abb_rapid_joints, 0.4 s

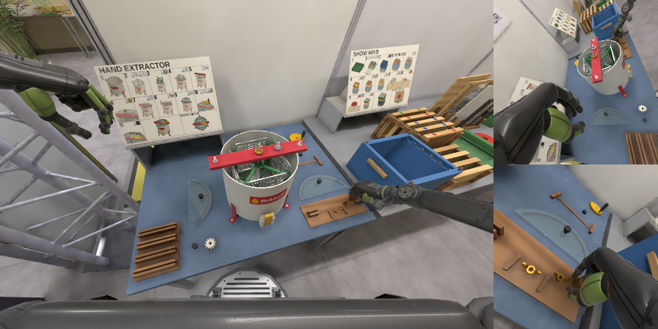R joints 66 76 -109 82 118 -13 -37, 437 -469 751, -1 -1 -100, 95 32 -1, 7, tips 15 31 125, 16 62 125, 7 44 74, -10 40 66, -21 39 60. L joints 111 80 -72 113 117 -87 -8, 358 297 1194, 0 0 -100, -64 77 1, 15, tips 15 -32 124, 23 -62 125, 6 -62 125, -10 -40 66, -22 -39 60. Torso joints 432. Base. Camera 98 -1 1397, 64 0 -77, 0 -100 0
T_ROB_R: MoveAbsJ [65.9,75.6,-108.5,81.8,117.9,-13.4,-37.5], vmax, fine, tool0;
T_ROB_R: g_MoveTo 7.0;
T_ROB_R: Set_thumb [15.3,31.1,124.6];
T_ROB_R: Set_index [15.6,62.3,125.0];
T_ROB_R: Set_middle [6.7,44.0,74.5];
T_ROB_R: Set_ring [-9.8,40.4,65.9];
T_ROB_R: Set_little [-21.4,39.4,59.7];
T_ROB_L: MoveAbsJ [111.0,79.9,-71.9,113.2,117.2,-87.1,-8.2], vmax, fine, tool0;
T_ROB_L: g_MoveTo 14.5;
T_ROB_L: Set_thumb [15.4,-32.2,123.9];
T_ROB_L: Set_index [23.1,-61.6,125.2];
T_ROB_L: Set_middle [6.2,-61.8,125.2];
T_ROB_L: Set_ring [-9.8,-40.3,65.9];
T_ROB_L: Set_little [-21.7,-38.6,59.9];
Set_torso [432.1];
Set_base [0.0,0.0,0.0];

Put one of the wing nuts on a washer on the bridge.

T_ROB_R: MoveAbsJ [65.1,73.5,-108.6,80.0,118.1,-12.5,-36.7], vmax, fine, tool0;
T_ROB_R: Set_thumb [15.2,31.2,123.8];
T_ROB_R: Set_index [15.5,62.5,125.0];
T_ROB_R: Set_middle [6.6,43.9,74.4];
T_ROB_R: Set_little [-21.2,39.5,59.7];
T_ROB_L: MoveAbsJ [111.0,79.9,-71.9,113.1,117.2,-87.1,-8.2], vmax, fine, tool0;
T_ROB_L: g_MoveTo 14.9;
T_ROB_L: Set_thumb [15.3,-31.7,123.8];
T_ROB_L: Set_index [23.1,-61.7,125.2];
T_ROB_L: Set_middle [6.2,-62.6,125.3];
T_ROB_L: Set_ring [-9.8,-40.3,65.7];
T_ROB_L: Set_little [-21.4,-38.5,59.2];
Set_base [0.1,0.1,0.0];
